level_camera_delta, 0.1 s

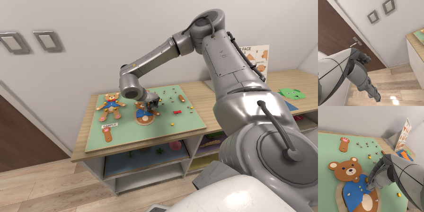R -48 461 481, -1 100 1, 73 0 68, 0, tips 19 46 121, 20 55 122, 7 49 68, -11 47 60. L -595 165 123, 0 100 0, 58 0 -82, 104, tips 9 10 133, 25 -112 135, 6 -113 135, -11 -113 131. Base. Head -35 42. Camera 499, 0 67 74, 100 0 0

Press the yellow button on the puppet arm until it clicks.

R500488500499500499500t499503498i500498498m499499504r500498504 L500500501500500500500 B500500500
